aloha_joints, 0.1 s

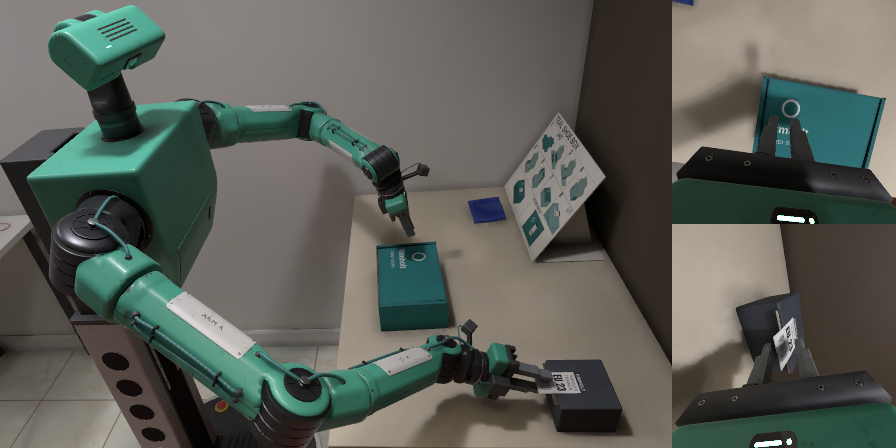R joints 62 26 -97 69 -15 -44 18, 827 -168 80, 94 2 -35, 35 0 94, 30. L joints 59 52 -72 112 55 -82 60, 587 257 167, 30 1 -95, 4 -100 0, 17. Torso joints 717. Base. Camera 583 -860 940, -14 82 -55, 99 9 -12
[1.037, 0.904, -1.252, 1.947, 0.960, -1.424, 1.047, 0.16, 1.089, 0.451, -1.697, 1.198, -0.269, -0.766, 0.309, 0.27, 0.717, 0.000, 0.000, 0.000]

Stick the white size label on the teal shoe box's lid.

[1.037, 0.904, -1.252, 1.947, 0.960, -1.423, 1.046, 0.16, 1.086, 0.453, -1.696, 1.203, -0.271, -0.774, 0.310, 0.00, 0.717, 0.000, 0.000, 0.000]
